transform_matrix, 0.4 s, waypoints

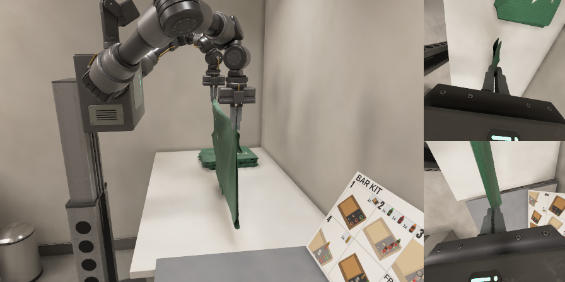R 477 -321 1256, -2 0 -100, 100 1 -2, 4. L 471 306 1254, -2 0 -100, 100 1 -2, 5. Base. Camera 314 -1234 1470, 9 96 -27, 100 -10 -2
right matrix: -0.015 1.000 -0.017 0.477 1.000 0.015 0.000 -0.321 0.000 -0.017 -1.000 1.256; gripper: 0.004
left matrix: -0.008 1.000 -0.022 0.471 1.000 0.008 0.002 0.306 0.002 -0.022 -1.000 1.254; gripper: 0.005
base: 0.000 0.000 0.000

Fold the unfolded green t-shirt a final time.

right matrix: -0.016 0.996 -0.093 0.438 1.000 0.016 -0.004 -0.322 -0.003 -0.093 -0.996 1.221; gripper: 0.001
left matrix: -0.008 0.995 -0.097 0.431 1.000 0.008 0.003 0.305 0.004 -0.096 -0.995 1.219; gripper: 0.006
base: 0.000 0.000 -0.001
